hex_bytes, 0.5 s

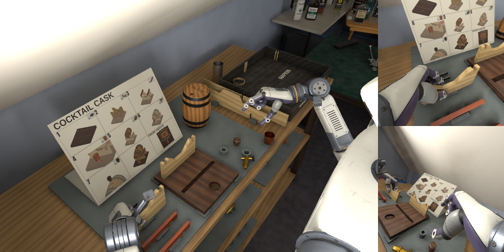R 222 642 785, -61 76 -21, -79 -58 21, 46, tips 15 5 125, 15 88 125, 6 44 74, -10 41 66, -21 39 60. L -147 783 471, 36 87 33, 75 -7 -66, 6, tips 17 -37 125, 22 -58 124, 4 -58 122, -13 -70 122, -28 -72 109. Camera 1653, 0 66 75, 100 0 0

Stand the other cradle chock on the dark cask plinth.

80080080080080080085280080080080080080080080080080080080080080080086981076D800800800FFF80080080080280F7F98058117EE800800800800800800
